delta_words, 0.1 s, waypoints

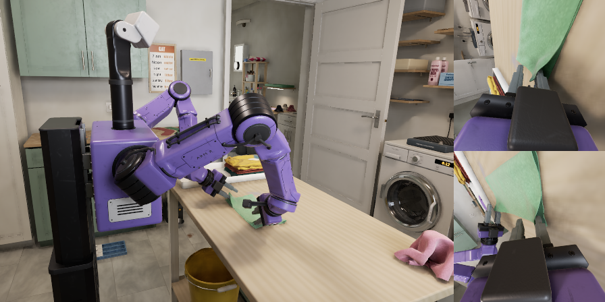R 119 482 987, -27 64 72, 20 77 -61, 26. L 33 483 1205, 76 57 32, -53 82 -22, 26. Base. Camera 1357, 1 24 97, 100 -2 0

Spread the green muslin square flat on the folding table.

R right 5 up 3 near 9 tipaway 0 L left 9 up 4 near 2 tipnear 1 tipleft 4 B500500500
